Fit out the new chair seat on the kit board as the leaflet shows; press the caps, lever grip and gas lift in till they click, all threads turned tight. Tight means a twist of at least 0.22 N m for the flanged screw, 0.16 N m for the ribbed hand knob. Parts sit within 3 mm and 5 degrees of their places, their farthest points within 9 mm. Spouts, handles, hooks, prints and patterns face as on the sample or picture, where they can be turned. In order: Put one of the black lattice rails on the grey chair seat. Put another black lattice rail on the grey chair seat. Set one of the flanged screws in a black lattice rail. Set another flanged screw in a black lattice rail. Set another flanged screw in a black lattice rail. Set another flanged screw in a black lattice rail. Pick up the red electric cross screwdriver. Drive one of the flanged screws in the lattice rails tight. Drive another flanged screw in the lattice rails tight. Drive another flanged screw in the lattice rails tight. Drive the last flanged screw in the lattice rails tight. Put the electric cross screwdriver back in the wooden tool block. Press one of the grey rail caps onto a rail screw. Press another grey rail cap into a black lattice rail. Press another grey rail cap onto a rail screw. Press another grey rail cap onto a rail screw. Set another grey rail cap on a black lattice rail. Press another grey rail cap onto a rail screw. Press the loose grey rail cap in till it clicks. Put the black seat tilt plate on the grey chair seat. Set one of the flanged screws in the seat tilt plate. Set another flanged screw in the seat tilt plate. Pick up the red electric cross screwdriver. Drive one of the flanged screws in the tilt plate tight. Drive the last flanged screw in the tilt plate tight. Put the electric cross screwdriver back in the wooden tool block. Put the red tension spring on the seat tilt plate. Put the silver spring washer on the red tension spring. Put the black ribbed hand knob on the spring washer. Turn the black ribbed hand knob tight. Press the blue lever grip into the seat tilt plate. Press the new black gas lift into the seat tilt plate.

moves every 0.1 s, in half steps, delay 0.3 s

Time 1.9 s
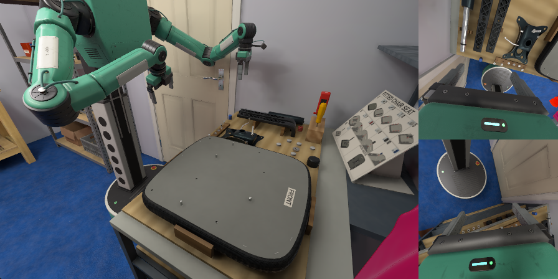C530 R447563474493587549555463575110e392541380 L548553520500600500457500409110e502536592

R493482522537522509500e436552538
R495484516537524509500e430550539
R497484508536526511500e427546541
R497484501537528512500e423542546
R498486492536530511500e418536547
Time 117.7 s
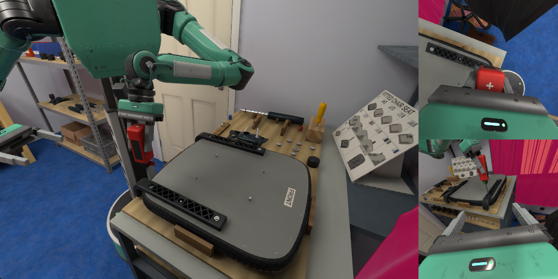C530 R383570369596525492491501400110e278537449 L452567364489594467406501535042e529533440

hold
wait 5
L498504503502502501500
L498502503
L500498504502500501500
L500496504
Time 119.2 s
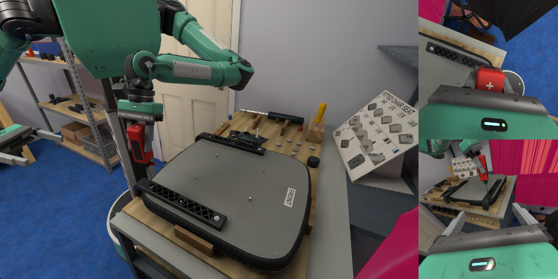C530 R383570369596525492491502400110e278537449 L452567364489594467406501534042e528534440

hold
L501498503
hold
L500496504
L500486504
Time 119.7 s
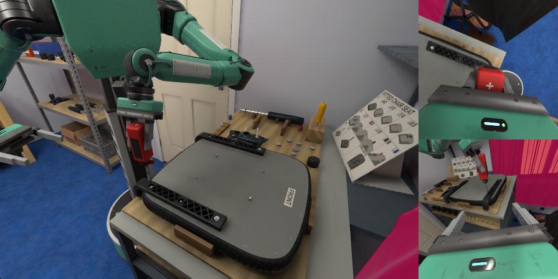C530 R383570369596525492491502400110e278537449 L452566364489594467405500532042e528533440

L503474502
L516464494500494500500
L534462484500486500500
L557470470500474500500
L576482458500466500500
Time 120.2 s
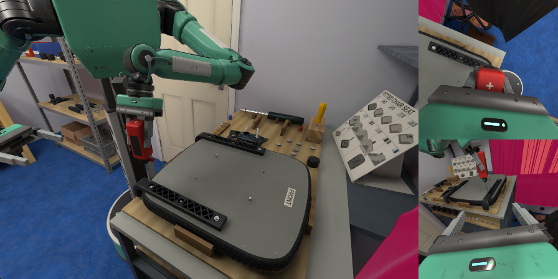C530 R383570369596525492491502400110e278537449 L452563364489594467405500532042e528532439

L584488454500462500500e512482500
L587490453498460499500e512482500
L589488452498460499500e507488500
L588490454498460499500e504490498
L588490454500460500500e503484492
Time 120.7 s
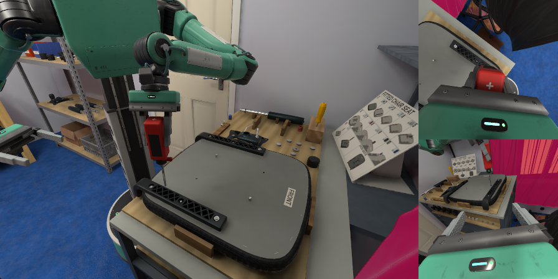C530 R383570369596525492491502400110e278537449 L469558353498594466400500505042e531528439

L587490453500460500500e499482487
L585490455498462499500e495484485
L581494459498464499500e494486484
L564506467498470499500e492492486
L544520478498480499500
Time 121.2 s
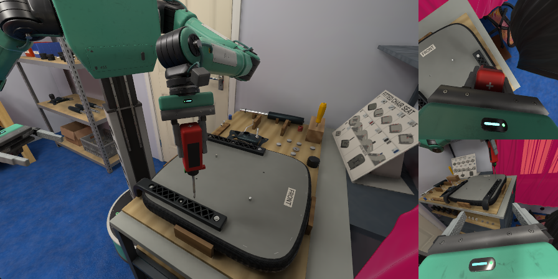C530 R383570369596525492491502400110e278537449 L493556340511594468405500469042e532524438

L521526492500490500500
L506524502
L498512503
hold
L501496503
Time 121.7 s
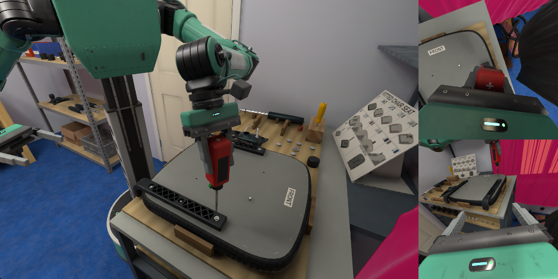C530 R383570369596525492491502400110e278537449 L505561333517594470413500451042e531524435

hold
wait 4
L502504504
L502510504
L502514504
L501512503
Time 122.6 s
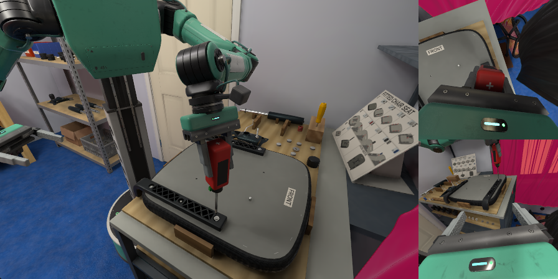C530 R383570369596525492491502400110e278537449 L505562333517594470413500451042e530525436

L500512504
L498510503
L500510504
hold
hold
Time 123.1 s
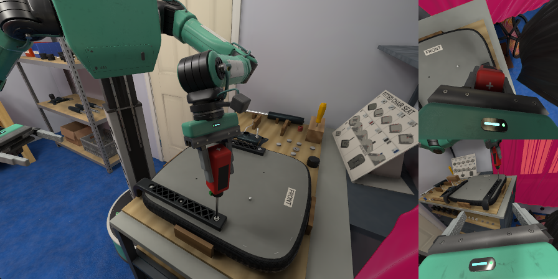C530 R383570369596525492491501400110e278537449 L505566333517594470413500451042e530526436

hold
hold
L501510503500500500500
hold
L501510503
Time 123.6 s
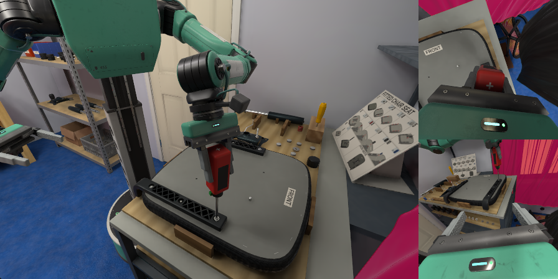C530 R383570369596525492491501400110e278537449 L505566333517594470413500451042e530526436

hold
hold
hold
L501510503
L501510503
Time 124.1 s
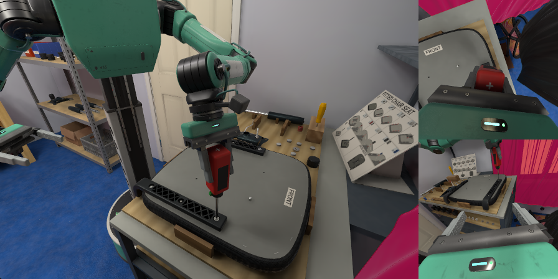C530 R383570369596525492491501400110e278537449 L505566333517594470413500451042e529526436

hold
L501510503
hold
hold
L502510504
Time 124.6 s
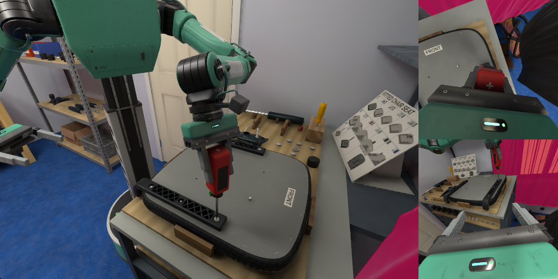C530 R383570369596525492491501400110e278537449 L505566333517594470413501451042e529526436

hold
L501510503
hold
hold
L501510503
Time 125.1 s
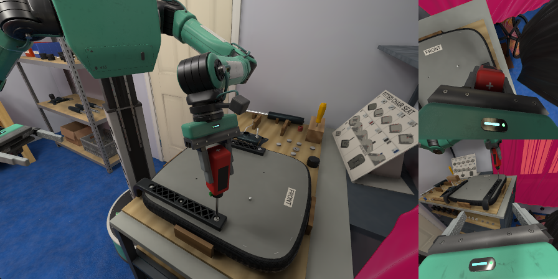C530 R383570369596525492491501400110e278537449 L505566333517594470413500451042e529527436

hold
L501510503
hold
hold
hold
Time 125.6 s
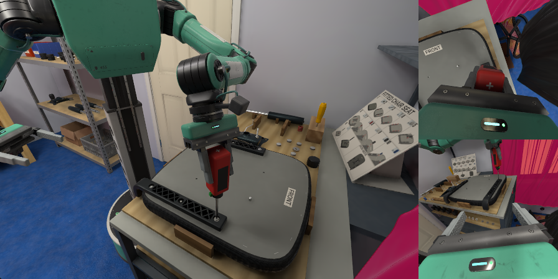C530 R383570369596525492491501400110e278537449 L505567333517594470413501451042e529527436

hold
hold
hold
hold
hold
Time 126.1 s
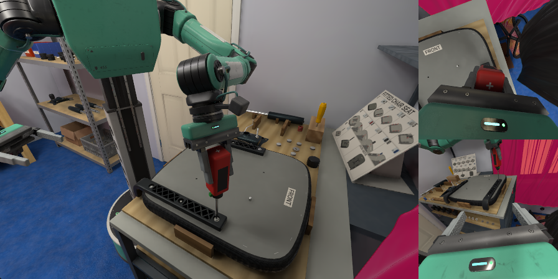C530 R383570369596525492491501400110e278537449 L505567333517594470413501451042e529527436

hold
hold
hold
hold
hold
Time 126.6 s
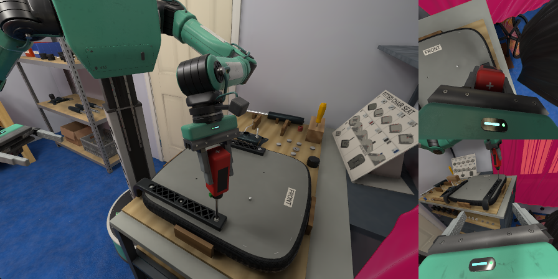C530 R383570369596525492491501400110e278537449 L505567333517594470413500451042e529527436

hold
hold
hold
hold
hold
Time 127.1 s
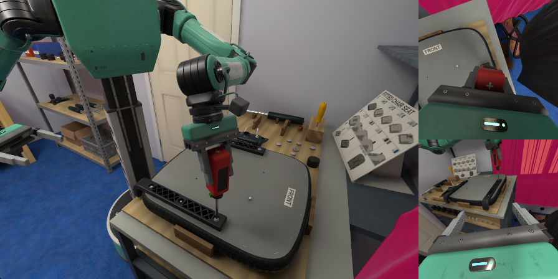C530 R383570369596525492491501400110e278537449 L505567333518594470413500450042e529527436

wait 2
L501504503500502500500
L501500503500500500500
hold
L500496504500500500500
L501494506
L502492504500498500500
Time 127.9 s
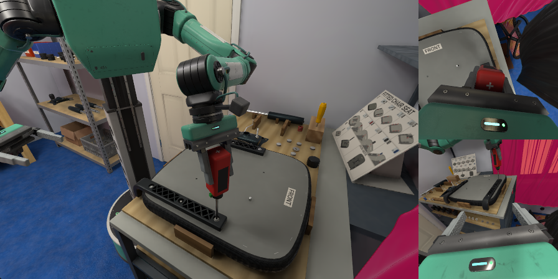C530 R383570369596525492491502400110e278537449 L505567333518594470414500449042e529527436

L501490503
L500488504500498500500
hold
hold
hold
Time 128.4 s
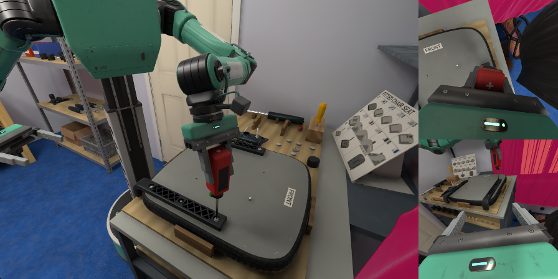C530 R383570369596525492491502400110e278537449 L505567333518594471414500448042e529527436

L501486503
L501472506
L508462517500494500500
L519464533500486500500
L535474557500478500500e532496535
L546484577500470500500e541502552
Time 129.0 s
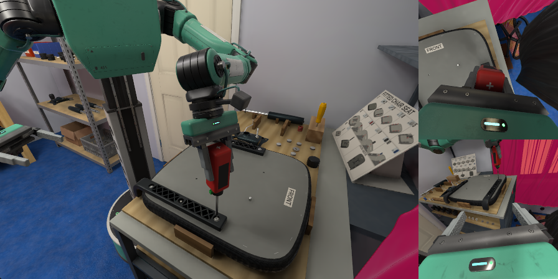C530 R383570369596525492491502400110e278537449 L505564333518594470414500448042e530526436

L554492591500464500500e541508562
L556492595500462500500
L558492596500462500500
L556494595500462500500
L555494596500462500500
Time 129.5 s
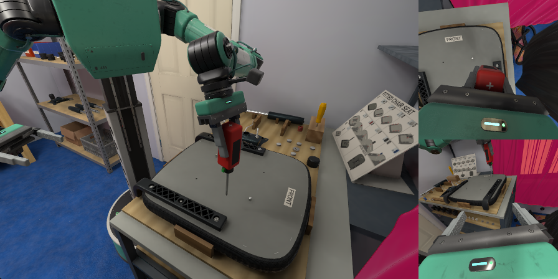C530 R383570369596525492491502400110e278537449 L515558349524594475428500431042e538526446

L555494596502462501500e531502571
L557494597503462499500e528498572
L557494597501462498500e527494574
L555494596500462500500e533474578
L555494596500462500500e534464581
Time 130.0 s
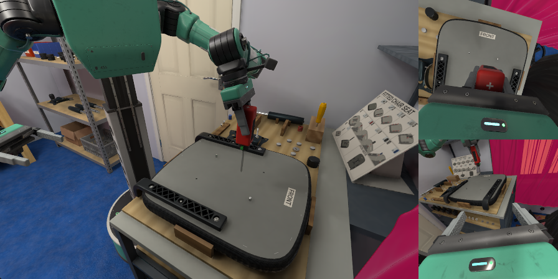C530 R383570369596525492491502400110e278537449 L528557371531594483452500412042e547528466

L555490596500462500500e531454579
L553494595502462501500e523462579
L551494591502462501500e516474576
L545498583500466500500e507484571
L535510565500474500500
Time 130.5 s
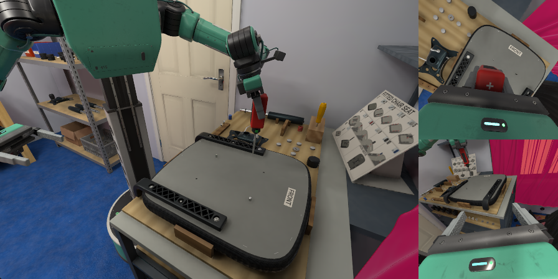C530 R383570369596525492491501400110e278537449 L544556398535594496488500401042e555522487

L523522546500482500500
L511528524
L502524508
L497512501
hold
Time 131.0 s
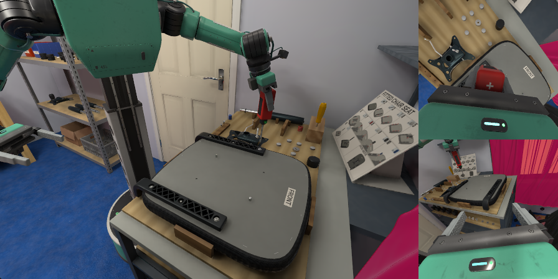C530 R383570369596525492491501400110e278537449 L554559417534594505515500401042e556518504

L497496501
hold
hold
hold
L497496501
L496496500
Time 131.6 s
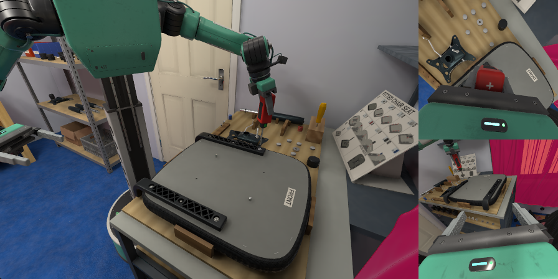C530 R383570369596525492491501400110e278537449 L555563418534594506516500401042e556519506

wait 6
L501502503
L502508504
L501512503
L499514502
L497514501
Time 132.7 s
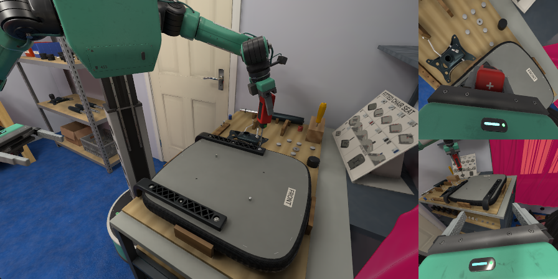C530 R383570369596525492491501400110e278537449 L555563418534594506516500401042e556519505

L497510501
L498508503
L499510502
hold
hold
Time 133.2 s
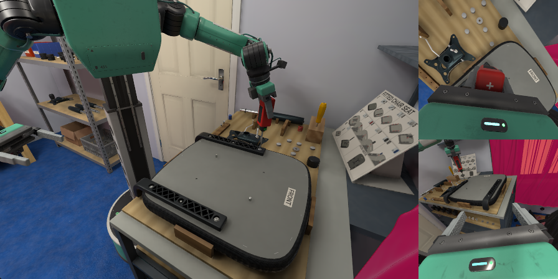C530 R383570369596525492491501400110e278537449 L555566418534594506516500401042e555520506

L501510503500500500500
hold
hold
L498510503
hold
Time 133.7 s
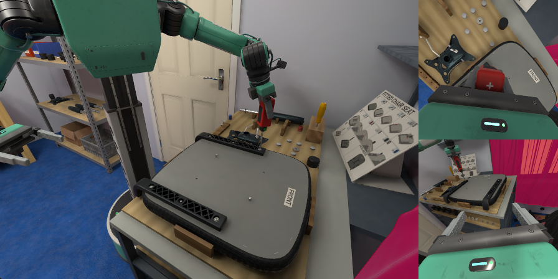C530 R383570369596525492491501400110e278537448 L555566418534594506516501401042e555520505

hold
hold
hold
hold
L501510503
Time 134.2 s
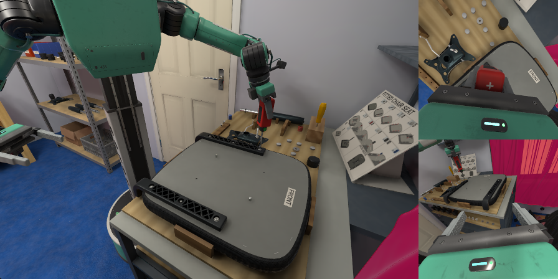C530 R383570369596525492491501400110e278537448 L555566418534594506516500401042e555520505

hold
hold
hold
hold
L498510503
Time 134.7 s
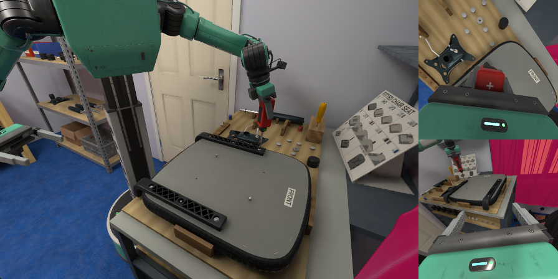C530 R383570369596525492491501400110e278537448 L555567418534594506516501401042e555520505

hold
hold
hold
hold
hold
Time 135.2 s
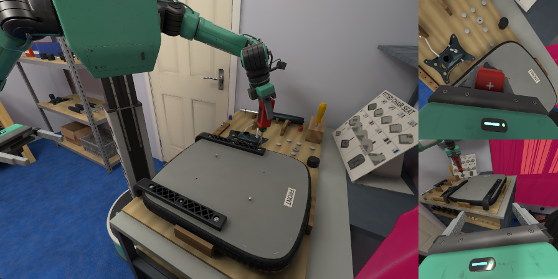C530 R383570369596525492491501400110e278537448 L555567418534594506516500401042e555521505

hold
hold
hold
hold
L499508502
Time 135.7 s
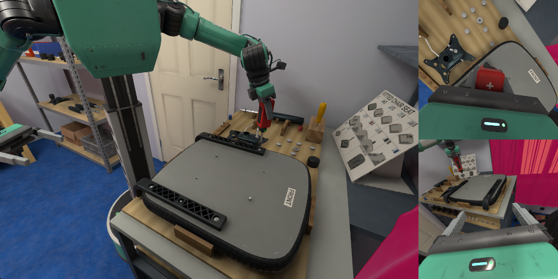C530 R383570369596525492491501400110e278537448 L555567418534594506516500401042e555521505

hold
hold
hold
hold
hold
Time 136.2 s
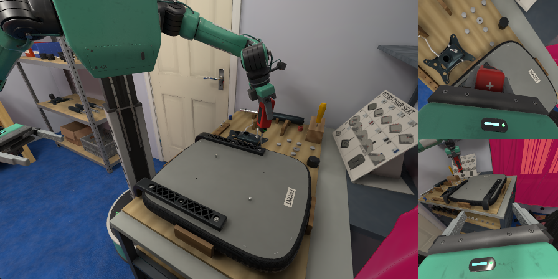C530 R383570369596525492491501400110e278537448 L555567417534594506516501401042e555521505

hold
hold
hold
hold
hold
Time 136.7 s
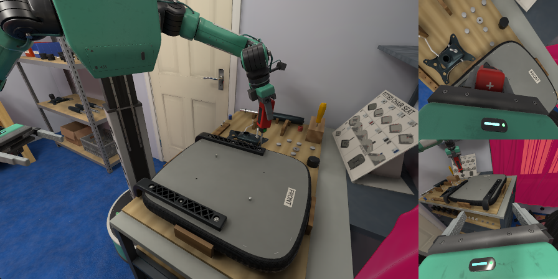C530 R383570369596525492491501400110e278537448 L555567417534594506516501401042e555521505

hold
hold
hold
hold
hold
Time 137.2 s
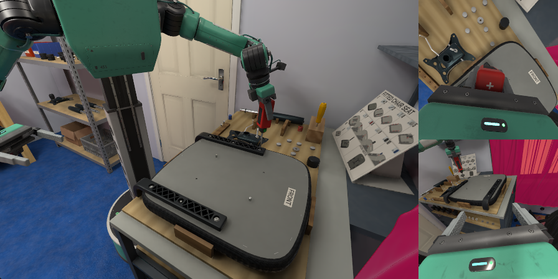C530 R383570369596525492491501400110e278537448 L555567417534594507518501402042e555521505

L500502504500502500500
L500500504500500500500
L500498504
L498496503500500500500
L499494502500498500500
L499492502
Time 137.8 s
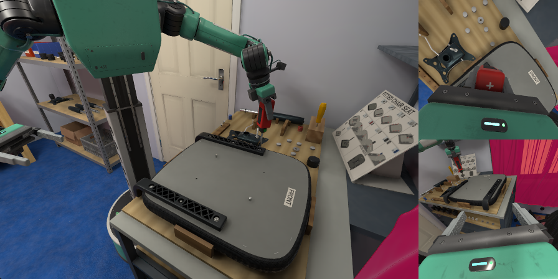C530 R383570369596525492491501400110e278537448 L555567418534594507518500402042e555521505

L499490502500498500500
L498490503
L497492501
hold
hold
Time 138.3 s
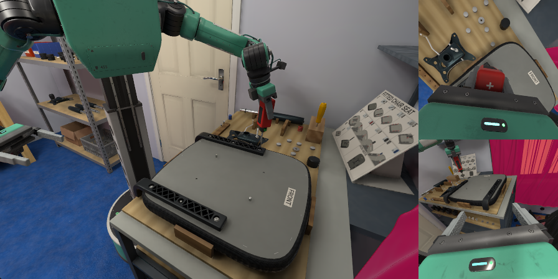C530 R383570369596525492491501400110e278537449 L555567418534594507519500402042e555521505

hold
L498484503
L500472504500498500500
L511458512500496500500
L527454522500494500500
L547452537500488500500e509466534
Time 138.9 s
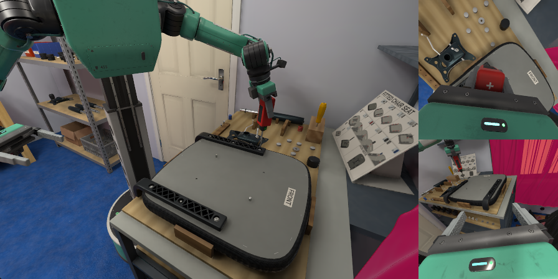C530 R383570369596525492491501400110e278537449 L555565418534594507520500402042e555520505

L565456551501484498500e508460543
L574458559501482498500
L576458560500482500500
L577458561500482500500
L577458561500482500500
